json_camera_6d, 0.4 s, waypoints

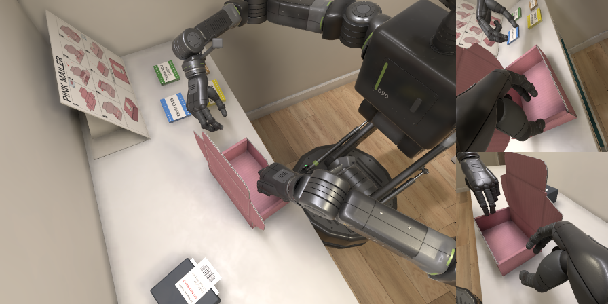R -21 -94 812, 57 61 55, -33 78 -53, 38, tips 15 21 124, 24 74 125, 6 74 125, -10 40 66, -22 39 60. L 127 97 721, 5 50 86, 63 66 -42, 40, tips 15 -19 124, 24 -75 126, 6 -74 125, -10 -40 66, -22 -39 59. Base. Camera 781, -5 -50 -86
{"right": {"position": [-0.021, -0.094, 0.812], "rotation": [0.753, -0.124, -0.647, -0.330, 0.779, -0.533], "gripper": 0.038, "thumb": [0.015, 0.021, 0.124], "index": [0.024, 0.074, 0.125], "middle": [0.006, 0.074, 0.125], "ring": [-0.010, 0.040, 0.066], "little": [-0.022, 0.039, 0.060]}, "left": {"position": [0.127, 0.097, 0.721], "rotation": [0.779, -0.558, 0.286, 0.625, 0.659, -0.418], "gripper": 0.040, "thumb": [0.015, -0.019, 0.124], "index": [0.024, -0.075, 0.126], "middle": [0.006, -0.074, 0.125], "ring": [-0.010, -0.040, 0.066], "little": [-0.022, -0.039, 0.059]}, "base": [0.000, 0.000, 0.000]}

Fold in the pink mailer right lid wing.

{"right": {"position": [-0.039, -0.103, 0.813], "rotation": [0.555, -0.059, -0.830, -0.549, 0.724, -0.418], "gripper": 0.039, "thumb": [0.015, 0.020, 0.124], "index": [0.024, 0.074, 0.125], "middle": [0.006, 0.074, 0.125], "ring": [-0.010, 0.040, 0.066], "little": [-0.021, 0.039, 0.059]}, "left": {"position": [0.101, 0.061, 0.747], "rotation": [0.553, -0.733, 0.396, 0.831, 0.456, -0.317], "gripper": 0.049, "thumb": [0.015, -0.016, 0.125], "index": [0.024, -0.078, 0.126], "middle": [0.006, -0.078, 0.125], "ring": [-0.010, -0.040, 0.066], "little": [-0.021, -0.038, 0.059]}, "base": [0.000, 0.000, 0.000]}
